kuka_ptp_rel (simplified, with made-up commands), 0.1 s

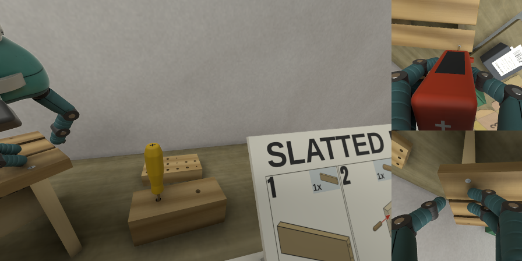R joints 112 8 -85 90 70 -65 -31, 385 239 973, 39 32 -87, -79 61 -13, 30, tips 0 -24 145, 12 23 147, -12 23 147. L joints 97 133 -81 115 -67 92 152, 247 522 1097, 7 -5 -100, -84 54 -8, 34, tips 0 23 142, 12 -29 146, -12 -28 147. Torso joints 478. Base. Head 0 22. Camera 200 -2 1069, 93 0 -37, 0 -100 0

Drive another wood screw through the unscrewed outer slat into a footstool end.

R: GRIP(34.8)
L: GRIP(19.9)
